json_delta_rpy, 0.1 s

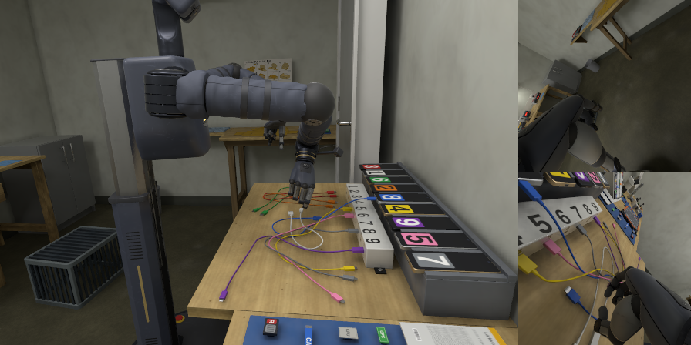R 406 -80 46, -19 3 -98, -18 -98 0, 8, tips 17 31 106, 18 64 108, 6 44 74, -10 40 66, -21 39 59. L 389 413 144, -18 -7 -98, 34 -94 0, 71, tips 15 12 123, 15 -104 124, 6 -43 74, -10 -40 67, -21 -39 60. Base. Camera 207 -1006 432, 7 96 -28, 99 -9 -5

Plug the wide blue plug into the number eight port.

{"right": {"position": {"x": 4.5, "y": 1.2, "z": -5.1}, "rotation": {"roll": 0.0, "pitch": 0.0, "yaw": -2.3}, "grip": 0.09}}
